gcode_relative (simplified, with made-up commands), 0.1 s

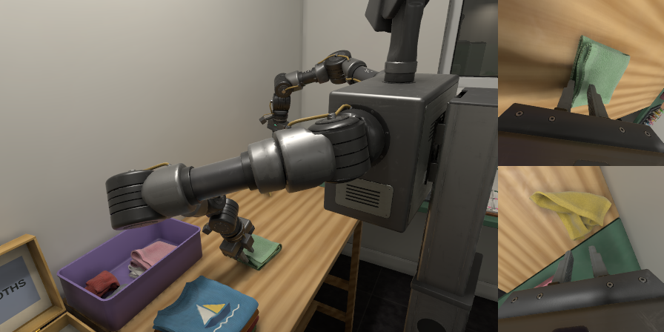R 650 -398 186, 13 -4 -99, 96 -24 14, 31. L 387 154 37, 4 -46 -89, 8 -88 46, 25. Base. Camera -161 784 662, 59 -71 -37, -78 -63 -4

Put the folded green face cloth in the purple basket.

T2 G91 G1 X-0.5 Y4.0 Z0.7 A0.5 B-0.1 C0.0 S25.1
